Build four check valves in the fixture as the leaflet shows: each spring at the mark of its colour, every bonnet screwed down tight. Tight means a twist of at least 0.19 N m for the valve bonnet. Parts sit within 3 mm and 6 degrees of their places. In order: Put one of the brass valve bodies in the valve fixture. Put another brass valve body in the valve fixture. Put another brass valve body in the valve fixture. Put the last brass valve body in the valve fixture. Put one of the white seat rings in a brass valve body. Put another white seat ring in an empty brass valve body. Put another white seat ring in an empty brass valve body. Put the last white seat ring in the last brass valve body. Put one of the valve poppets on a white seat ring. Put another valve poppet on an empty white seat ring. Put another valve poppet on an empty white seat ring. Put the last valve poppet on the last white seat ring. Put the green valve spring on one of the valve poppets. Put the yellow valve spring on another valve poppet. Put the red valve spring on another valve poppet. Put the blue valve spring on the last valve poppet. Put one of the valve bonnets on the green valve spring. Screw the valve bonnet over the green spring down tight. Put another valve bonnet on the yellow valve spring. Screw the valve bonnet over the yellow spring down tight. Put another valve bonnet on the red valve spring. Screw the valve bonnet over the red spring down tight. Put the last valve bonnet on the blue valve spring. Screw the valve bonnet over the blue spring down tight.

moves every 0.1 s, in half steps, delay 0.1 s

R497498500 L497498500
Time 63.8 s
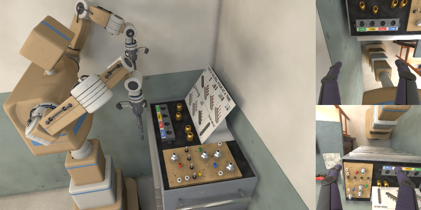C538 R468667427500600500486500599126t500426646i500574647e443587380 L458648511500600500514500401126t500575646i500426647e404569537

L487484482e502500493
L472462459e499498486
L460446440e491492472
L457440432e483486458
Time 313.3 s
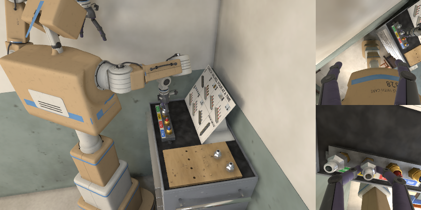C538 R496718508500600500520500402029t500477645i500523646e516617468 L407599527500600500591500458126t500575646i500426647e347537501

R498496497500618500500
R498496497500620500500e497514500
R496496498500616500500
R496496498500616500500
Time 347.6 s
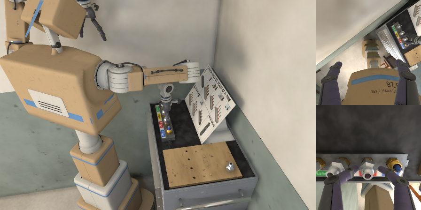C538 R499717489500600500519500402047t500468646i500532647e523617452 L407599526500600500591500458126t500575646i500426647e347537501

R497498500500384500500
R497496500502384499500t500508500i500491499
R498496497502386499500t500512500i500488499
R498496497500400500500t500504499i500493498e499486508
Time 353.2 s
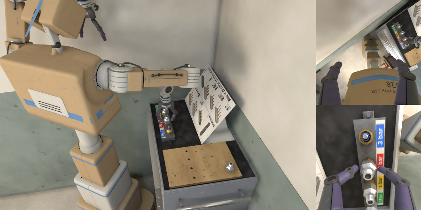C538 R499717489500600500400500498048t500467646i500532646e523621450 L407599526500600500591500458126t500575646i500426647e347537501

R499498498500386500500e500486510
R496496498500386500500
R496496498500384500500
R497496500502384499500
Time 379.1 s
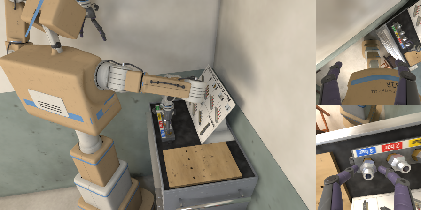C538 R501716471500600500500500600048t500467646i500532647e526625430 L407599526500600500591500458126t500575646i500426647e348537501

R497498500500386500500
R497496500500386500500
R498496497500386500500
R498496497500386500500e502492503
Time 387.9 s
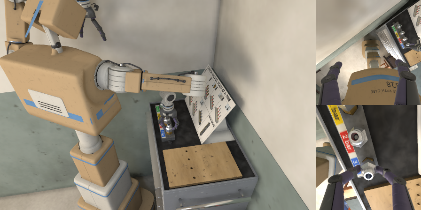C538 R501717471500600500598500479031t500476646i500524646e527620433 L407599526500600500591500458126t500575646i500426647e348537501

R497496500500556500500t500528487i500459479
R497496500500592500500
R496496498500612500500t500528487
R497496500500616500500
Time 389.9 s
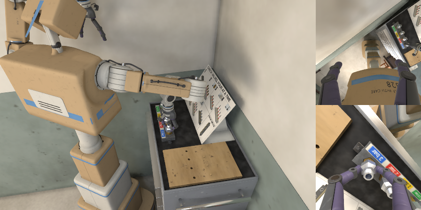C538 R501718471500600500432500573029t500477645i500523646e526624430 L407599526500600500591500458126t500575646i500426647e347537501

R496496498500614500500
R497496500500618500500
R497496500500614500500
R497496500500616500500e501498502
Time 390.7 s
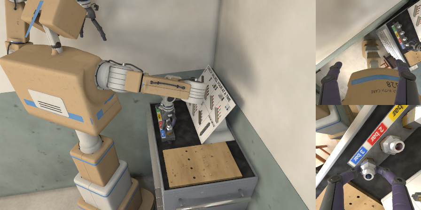C538 R501718471500600500574500568030t500477645i500523646e526626430 L407599527500600500591500458126t500575646i500426647e347537501

Rt500497500i500503500
Rt500495500i500505500
Rt500492500i500507500
hold
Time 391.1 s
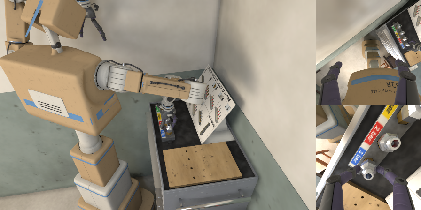C538 R501717471500600500577500564036t500474645i500527646e526626430 L407599526500600500591500458126t500575646i500426647e347537501

Rt500496501
R496498498500490500500
R496498498500448500500
R496496498500406500500
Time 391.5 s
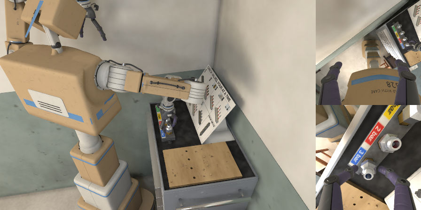C538 R501718471500600500572500569048t500467646i500532646e526626430 L407599526500600500591500458126t500575646i500426647e348537501

R497496500500384500500
R497498500500378500500
R497498500500378500500e502494503
R497496500500380500500
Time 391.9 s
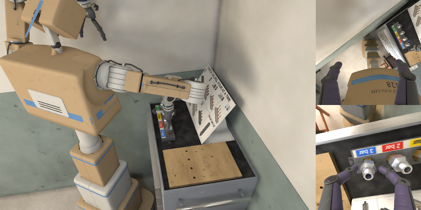C538 R501718471500600500499500600049t500467646i500532646e526626430 L407599526500600500591500458126t500575646i500426647e348537501

R497496500502382499500
R496498498500382500500
R496498498500378500500
R497496500500380500500e502492506
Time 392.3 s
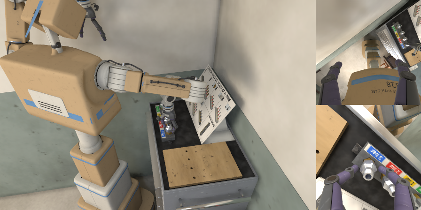C538 R501718471500600500424500565049t500467646i500532646e526625430 L407599526500600500591500458126t500575646i500426647e348537501

R497496500500378500500
R497496500500380500500
R497496500502378499500
R497496500502378499500
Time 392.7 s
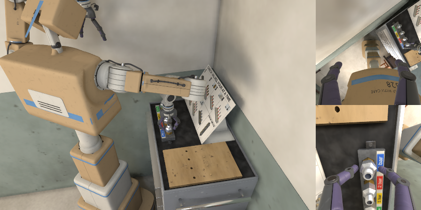C538 R501718471500600500401500484049t500467646i500532646e526624431 L407599527500600500591500458126t500575646i500426647e348537501

R498498497500378500500
R496498498500378500500
R496496498500378500500e502492506
R497496500500382500500t500508500i500494501
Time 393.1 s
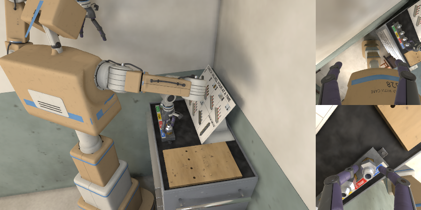C538 R501718471500600500440500420049t500467646i500532646e526624431 L407599526500600500591500458126t500575646i500426647e348537501

R497496500500380500500t500512500i500489501
R497498500502390499500t500511500i500488500
R498498497502430499500t500504499i500494499
R498496497t500511495i500483493
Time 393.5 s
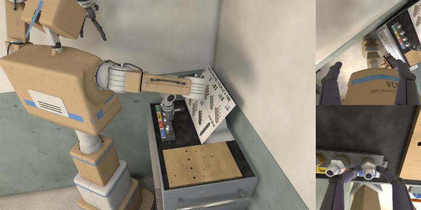C538 R501718471500600500524500403033t500476647i500525647e527623432 L407599527500600500591500458126t500575646i500426647e348537501

R496498498500502500500t500521491i500470486
R497498500500520500500t500523490i500468485
R497496500500560500500t500525489i500466483
R497496500500598500500t500527488i500464482
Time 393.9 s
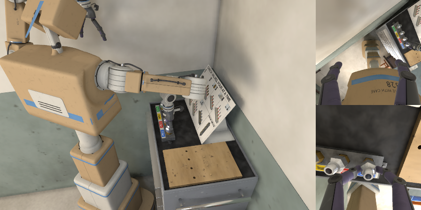C538 R501718471500600500519500402030t500477645i500523646e527623431 L407599526500600500591500458126t500575646i500426647e348537501

R496496498500618500500t500530487i500461480e500498503
R496496498500622500500i500460479
R496496498500624500500
R496496498500622500500
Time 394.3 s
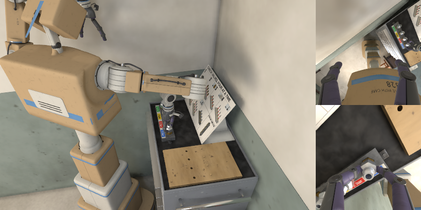C538 R501718471500600500449500414029t500477645i500523646e527623431 L407599527500600500591500458126t500575646i500426647e348537501

R496496498500622500500t500528487i500461480
R496496498498622501500
R496496498498622501500
R496496498500624500500
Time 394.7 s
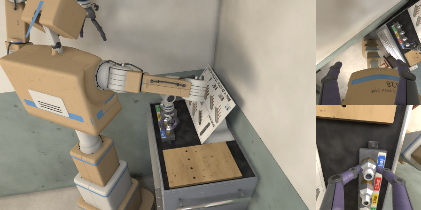C538 R501718471500600500400500494029t500477645i500523646e526624431 L407599526500600500591500458126t500575646i500426647e347537501

R496496498500624500500
R496496498500622500500e500498503
R496496498500622500500
R496496498500624500500
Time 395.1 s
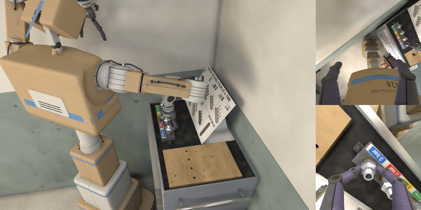C538 R501718471500600500431500573029t500477645i500523646e526625430 L407599526500600500591500458126t500575646i500426647e347537501

R496496498500624500500
R497496500500620500500
R497496500500602500500
R497496500500580500500
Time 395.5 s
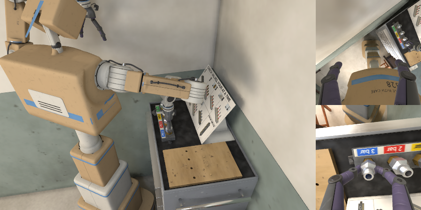C538 R501718471500600500510500600029t500477645i500523646e526626430 L407599526500600500591500458126t500575646i500426647e347537501

R497496500500560500500
R497496500500544500500
R497496500500524500500
hold
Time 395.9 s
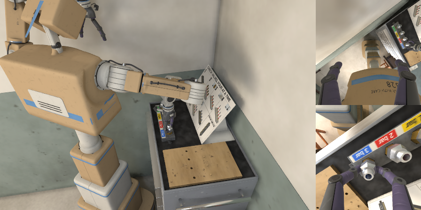C538 R501718471500600500546500589030t500477645i500523646e526626430 L407599526500600500591500458126t500575646i500426647e347537501

hold
Rt500521492i500471488
R494494499t500506498i500491498
Rt500499500i500501500
Rt500496500i500503500
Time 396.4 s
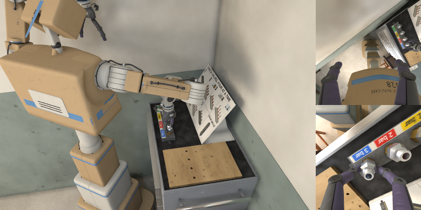C538 R501718471500600500547500588032t500477645i500525646e526626430 L407599526500600500591500458126t500575646i500426647e347537501

R497496500t500495500i500504500
Rt500492500i500506500
hold
Rt500496500
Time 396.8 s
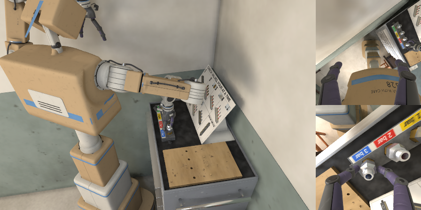C538 R501718471500600500548500588044t500470646i500530646e526626430 L407599526500600500591500458126t500575646i500426647e348537501

R499492498t500493500i500508500
R499476498
R497456500e507474502
R494432499i500502500e511456504
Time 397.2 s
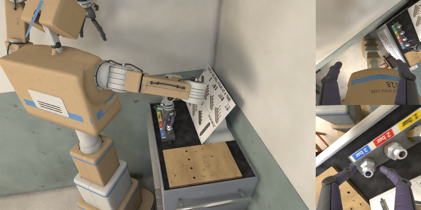C538 R501716471500600500548500588056t500463646i500536647e526626429 L407599526500600500591500458126t500575646i500426647e348537501

R496416501e511448504
R496412498e510444500
R498422497e505452504
R498452497e502470503
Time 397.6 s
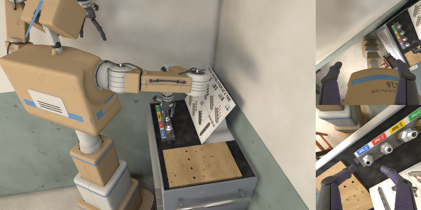C538 R501699471500600501548499588060t500461646i500538646e528616429 L407599526500600500591500458126t500575646i500426647e348537501

hold
hold
hold
hold
